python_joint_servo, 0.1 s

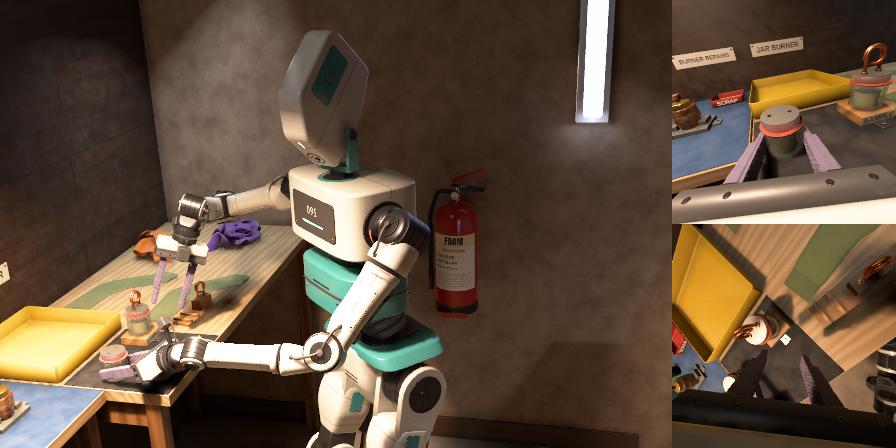R joints 50 61 -43 129 -118 99 155, 443 -282 110, 37 -3 -93, -91 19 -37, 60. L joints 39 -1 -49 62 -119 23 -35, 625 -174 22, 55 -78 -31, -82 -57 0, 60. Torso joints 387. Base. Camera 954 1556 921, -46 -83 -32, -86 50 -6
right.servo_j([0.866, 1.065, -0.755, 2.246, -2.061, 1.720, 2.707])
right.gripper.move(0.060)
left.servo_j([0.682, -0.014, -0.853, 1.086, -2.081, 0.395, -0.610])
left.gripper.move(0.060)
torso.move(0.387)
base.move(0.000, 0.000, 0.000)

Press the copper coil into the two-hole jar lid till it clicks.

right.servo_j([0.832, 1.231, -0.703, 2.301, -1.899, 1.714, 2.530])
left.servo_j([0.682, -0.014, -0.853, 1.086, -2.084, 0.395, -0.609])
left.gripper.move(0.056)
